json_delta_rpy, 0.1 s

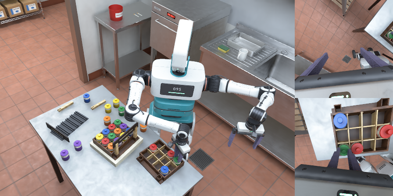R 442 40 80, 0 0 -100, -86 -51 -1, 29. L 432 378 249, 0 0 -100, -1 -100 0, 128. Base. Camera 1325 -121 1406, -72 -4 -69, -9 100 4

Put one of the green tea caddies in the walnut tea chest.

{"right": {"grip": 0.25}}
